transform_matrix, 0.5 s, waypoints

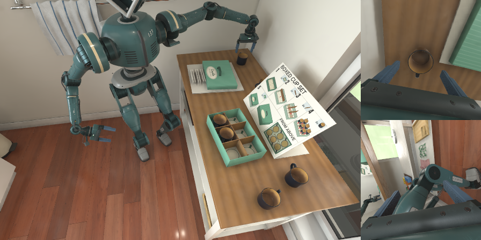R 105 -315 608, 40 77 -50, -17 -47 -86, 110. L 189 772 883, 0 -1 -100, -52 -86 1, 104. Base. Camera 918 -335 1616, -50 36 -78, 58 81 0
right matrix: 0.899 -0.169 0.404 0.105 -0.433 -0.473 0.767 -0.315 0.061 -0.865 -0.499 0.608; gripper: 0.110
left matrix: 0.856 -0.517 0.000 0.189 -0.517 -0.856 -0.007 0.772 0.003 0.006 -1.000 0.883; gripper: 0.104
base: 0.000 0.000 0.000

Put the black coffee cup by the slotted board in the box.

left matrix: 0.863 -0.505 0.006 0.187 -0.505 -0.863 -0.004 0.773 0.007 0.001 -1.000 0.857; gripper: 0.096
